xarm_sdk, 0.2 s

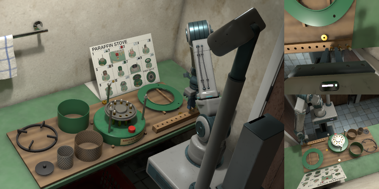R 411 -256 95, -1 0 -100, 3 -100 0, 18. Base. Camera -630 977 1253, 62 -53 -58, -58 -81 12
arm.set_servo_cartesian([410.9, -255.6, 94.7, 179.8, 0.4, 1.5])
arm.set_gripper_position(143)
base.move(0.0, 0.0, 0.0)

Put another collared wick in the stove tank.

arm.set_servo_cartesian([410.9, -255.5, 94.8, 179.8, 0.3, 1.5])
arm.set_gripper_position(58)
base.move(0.0, 0.1, 0.0)
